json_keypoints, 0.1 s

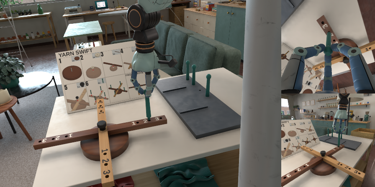R 417 230 192, 6 3 -100, -44 90 0, 16, tips 0 -16 146, 14 8 146, -14 8 146. Base. Camera -224 371 531, 87 -16 -47, -23 -97 -9
{"arm": {"points": [410.2, 226.8, 311.9, 425.1, 214.1, 192.2, 409.1, 246.7, 192.2], "thumb": [0.0, -16.2, 145.8], "index": [14.2, 7.9, 146.2], "middle": [-14.0, 7.7, 146.2]}, "base": [0.0, 0.0, 0.000]}

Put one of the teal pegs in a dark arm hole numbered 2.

{"arm": {"points": [410.3, 226.9, 306.9, 421.9, 220.9, 187.1, 412.5, 240.1, 187.1], "thumb": [0.0, -4.2, 139.9], "index": [-2.0, -0.6, 137.0], "middle": [2.2, -0.8, 137.0]}}
